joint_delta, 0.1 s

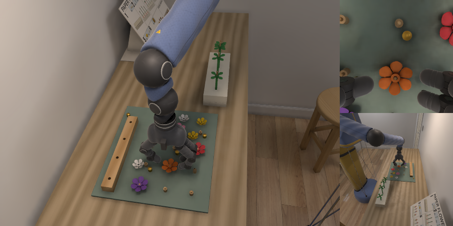R joints 78 11 -108 91 -70 -12 -23, 679 89 49, 0 0 -100, -98 -21 0, 56, tips 0 -40 165, 15 39 166, -15 39 167. Torso joints 899. Base. Camera 427 575 817, 31 -63 -71, -92 -38 -6

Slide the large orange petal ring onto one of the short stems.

R496498498494504498496494t500505494i500495493m500495493 B500500500
